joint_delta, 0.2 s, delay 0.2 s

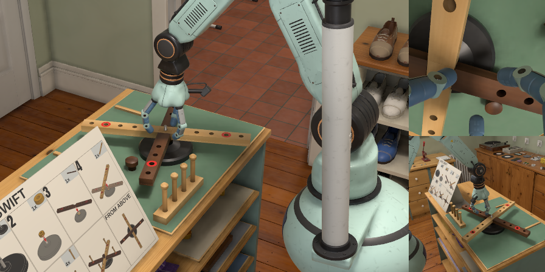R joints 2 18 116 -1 33 -97, 439 -18 963, 9 -2 -100, -10 99 -3, 57, tips 0 -32 146, 28 16 147, -39 22 147. Torso joints 291. Base. Camera -315 1208 1863, 39 -74 -54, -88 -48 2

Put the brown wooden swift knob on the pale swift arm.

R429583364508589727480t500508498i489493497m514493498 B500500500
